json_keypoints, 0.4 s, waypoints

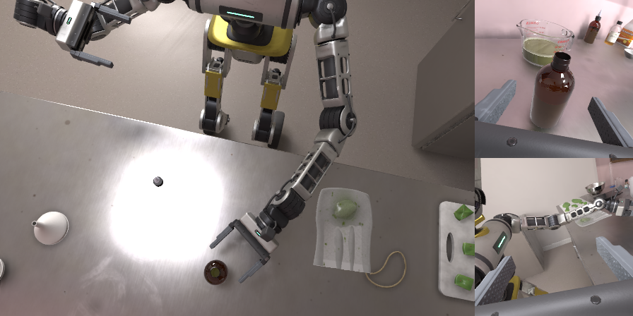R 304 -261 300, 6 99 -15, 99 -7 -11, 110. L 729 109 93, 78 -56 -29, -58 -81 0, 98. Camera 757 134 1015, -31 -7 -95, -22 98 0
{"right": {"points": [297.5, -379.8, 318.3, 239.7, -256.7, 307.4, 368.5, -266.2, 292.5]}, "left": {"points": [635.8, 176.3, 128.4, 694.7, 61.5, 93.5, 763.4, 157.4, 92.9]}}

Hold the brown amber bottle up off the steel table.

{"right": {"points": [299.8, -378.7, 315.4, 245.1, -255.0, 303.3, 370.8, -266.1, 288.6]}, "left": {"points": [672.0, 151.7, 114.0, 737.5, 45.8, 79.5, 793.3, 123.9, 78.9]}}
